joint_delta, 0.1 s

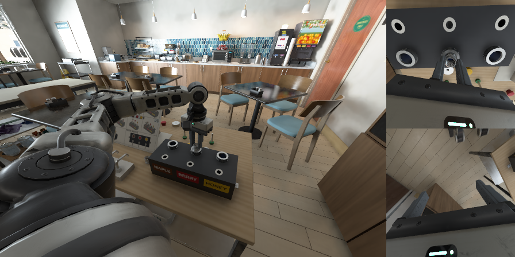R joints -6 137 42 99 -36 105 -142, 311 -256 445, 0 0 -100, 0 100 0, 110. L joints 73 76 -68 112 89 -97 48, 383 361 145, 0 0 -100, -23 97 0, 24. Torso joints 384. Base. Head 48 32. Camera 100 66 478, 57 63 -54, 74 -67 0

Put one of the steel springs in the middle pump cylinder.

L486502494502490518499490 B500500500 E499500
